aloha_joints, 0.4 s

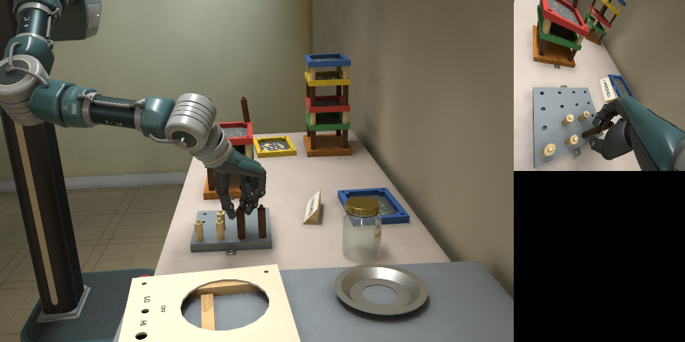R joints -3 53 9 73 88 -67 -69, 434 -482 80, 1 0 -100, 76 66 1, 18, tips 15 30 124, 24 63 125, 6 62 125, -10 40 66, -21 39 60. Torso joints 670. Base. Camera 414 -1373 469, 6 94 -33, 100 -8 -4
[-0.055, 0.929, 0.157, 1.271, 1.537, -1.170, -1.209, 0.19, 0.015, 0.030, 0.124, 0.024, 0.063, 0.125, 0.006, 0.062, 0.125, -0.010, 0.040, 0.066, -0.021, 0.039, 0.060, 0.670, 0.000, 0.000, 0.000]

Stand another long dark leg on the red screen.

[-0.048, 0.917, 0.148, 1.253, 1.532, -1.161, -1.226, 0.00, 0.015, 0.035, 0.124, 0.024, 0.057, 0.125, 0.006, 0.056, 0.125, -0.010, 0.040, 0.066, -0.021, 0.039, 0.060, 0.670, 0.000, 0.000, 0.000]
